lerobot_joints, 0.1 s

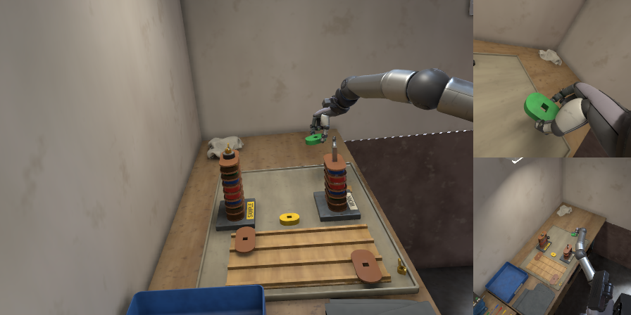R joints 117 37 -75 57 83 -45 -18, 381 -719 162, 29 7 -96, 22 -97 0, 25, tips 13 13 105, 13 63 106, 5 38 52, -8 35 48. Torso joints 736. Base. Camera 838 439 622, -15 -91 -38, -97 20 -11
{"j1.pos": 116.5, "j2.pos": 37.1, "j3.pos": -75.2, "j4.pos": 56.6, "j5.pos": 82.6, "j6.pos": -45.3, "j7.pos": -18.3, "grip.pos": 31, "thumb_x.pos": 12.8, "thumb_y.pos": 13.3, "thumb_z.pos": 104.6, "index_x.pos": 12.6, "index_y.pos": 62.9, "index_z.pos": 105.6, "middle_x.pos": 5.2, "middle_y.pos": 38.2, "middle_z.pos": 52.3, "ring_x.pos": -8.1, "ring_y.pos": 35.0, "ring_z.pos": 47.9, "t1.pos": 735.6, "forward.pos": 0.0, "left.pos": 0.0, "turn_left.pos": 0.0}

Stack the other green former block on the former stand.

{"j1.pos": 123.4, "j2.pos": 36.8, "j3.pos": -77.5, "j4.pos": 56.6, "j5.pos": 83.0, "j6.pos": -53.6, "j7.pos": -31.1, "grip.pos": 12, "thumb_x.pos": 13.4, "thumb_y.pos": 25.2, "thumb_z.pos": 102.9, "index_x.pos": 13.9, "index_y.pos": 50.6, "index_z.pos": 103.5, "middle_x.pos": 5.2, "middle_y.pos": 38.2, "middle_z.pos": 52.2, "ring_x.pos": -8.1, "ring_y.pos": 35.4, "ring_z.pos": 47.5, "t1.pos": 735.7, "forward.pos": 0.0, "left.pos": 0.0, "turn_left.pos": 0.0}
